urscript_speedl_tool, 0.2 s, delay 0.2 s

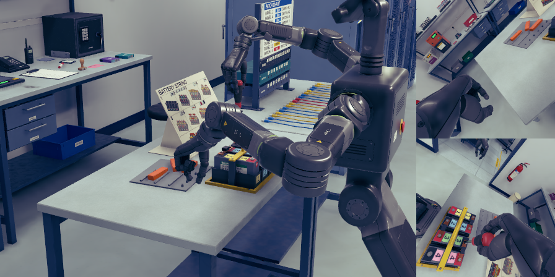R 114 478 2044, 13 98 12, -64 18 -75, 26, tips 16 29 126, 22 70 129, 2 69 130, -11 42 63, -21 38 58. L -37 591 1451, 0 100 0, 81 0 -58, 6, tips 16 -32 124, 16 -62 126, 6 -43 74, -10 -40 66, -22 -39 59. Base. Camera 792, 0 31 95, 100 0 0

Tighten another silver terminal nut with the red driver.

speedl(in_tool([0.000, 0.003, 0.013, 0.00, 0.00, 0.00]), a=5) # right
rq_move(225) # right
set_thumb([0.000, 0.000, 0.000]) # right
set_index([0.000, 0.000, 0.000]) # right
set_middle([0.000, 0.000, 0.000]) # right
set_ring([0.000, 0.000, 0.000]) # right
set_little([0.000, 0.000, 0.000]) # right
speedl(in_tool([0.000, 0.000, 0.000, 0.00, 0.00, 0.00]), a=5) # left
rq_move(239) # left
set_thumb([0.000, 0.000, 0.000]) # left
set_index([0.000, 0.000, 0.000]) # left
set_middle([0.000, 0.000, 0.000]) # left
set_ring([0.000, 0.000, 0.000]) # left
set_little([0.000, 0.000, 0.000]) # left
set_base([0.000, 0.000, 0.00])
